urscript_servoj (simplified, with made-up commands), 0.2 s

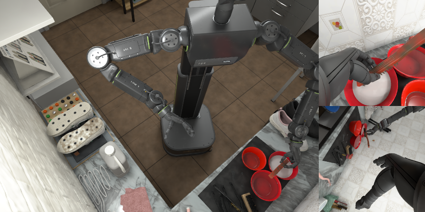R joints 44 86 -84 139 -38 -19 28, 419 -202 326, 91 0 -43, 0 100 1, 81, tips 12 -18 99, 18 96 101, 4 98 101, -11 98 97, -24 95 80. L joints 53 60 -99 79 0 -14 138, 540 350 107, 22 -48 -85, -87 -49 5, 14, tips 15 -26 105, 20 -51 105, 5 -53 105, -9 -36 47, -18 -35 43. Torso joints 863. Base. Camera 779 -331 1271, -49 5 -87, 10 99 0
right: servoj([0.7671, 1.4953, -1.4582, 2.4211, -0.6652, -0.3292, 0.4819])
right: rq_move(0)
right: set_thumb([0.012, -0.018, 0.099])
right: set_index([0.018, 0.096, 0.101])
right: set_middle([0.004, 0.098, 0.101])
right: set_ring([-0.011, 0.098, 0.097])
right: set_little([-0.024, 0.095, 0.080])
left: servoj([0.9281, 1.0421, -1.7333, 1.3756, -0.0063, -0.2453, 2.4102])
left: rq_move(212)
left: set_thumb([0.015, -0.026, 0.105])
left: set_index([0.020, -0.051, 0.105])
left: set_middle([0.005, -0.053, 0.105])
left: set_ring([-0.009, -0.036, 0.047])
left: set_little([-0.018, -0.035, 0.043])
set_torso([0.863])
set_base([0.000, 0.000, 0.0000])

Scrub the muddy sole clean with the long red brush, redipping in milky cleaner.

right: servoj([0.7665, 1.4953, -1.4583, 2.4215, -0.6675, -0.3299, 0.4832])
right: set_thumb([0.013, -0.018, 0.099])
right: set_index([0.018, 0.099, 0.099])
right: set_ring([-0.011, 0.098, 0.098])
left: servoj([0.8350, 1.0129, -1.6481, 1.3276, -0.0805, -0.2361, 2.4388])
left: rq_move(255)
left: set_thumb([0.016, -0.050, 0.095])
left: set_index([0.018, -0.040, 0.101])
left: set_middle([0.005, -0.042, 0.100])
left: set_ring([-0.009, -0.035, 0.047])
set_base([0.000, 0.000, 0.0004])
